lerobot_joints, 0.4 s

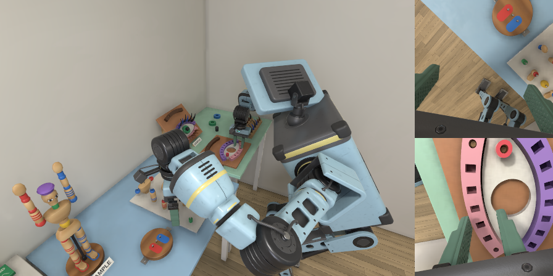R joints -17 129 49 134 100 -68 -6, 393 -232 801, 1 0 -100, 98 -19 1, 33. L joints 150 64 -86 91 -79 114 -130, 501 427 997, 1 0 -100, 34 -94 0, 110. Torso joints 263. Base. Camera 299 818 1492, 22 -82 -53, -97 -26 -1
{"right_j1.pos": -16.9, "right_j2.pos": 128.9, "right_j3.pos": 49.3, "right_j4.pos": 134.3, "right_j5.pos": 99.6, "right_j6.pos": -67.7, "right_j7.pos": -6.0, "right_grip.pos": 30, "left_j1.pos": 149.7, "left_j2.pos": 64.2, "left_j3.pos": -86.1, "left_j4.pos": 91.2, "left_j5.pos": -78.8, "left_j6.pos": 114.4, "left_j7.pos": -130.5, "left_grip.pos": 100, "t1.pos": 263.1, "forward.pos": 0.0, "left.pos": 0.0, "turn_left.pos": 0.0}

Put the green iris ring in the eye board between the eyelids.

{"right_j1.pos": -14.1, "right_j2.pos": 120.1, "right_j3.pos": 47.1, "right_j4.pos": 121.1, "right_j5.pos": 102.8, "right_j6.pos": -74.4, "right_j7.pos": -37.7, "right_grip.pos": 69, "left_j1.pos": 149.6, "left_j2.pos": 64.2, "left_j3.pos": -86.1, "left_j4.pos": 91.2, "left_j5.pos": -78.8, "left_j6.pos": 114.3, "left_j7.pos": -130.5, "left_grip.pos": 100, "t1.pos": 263.1, "forward.pos": 0.1, "left.pos": -0.1, "turn_left.pos": 0.0}
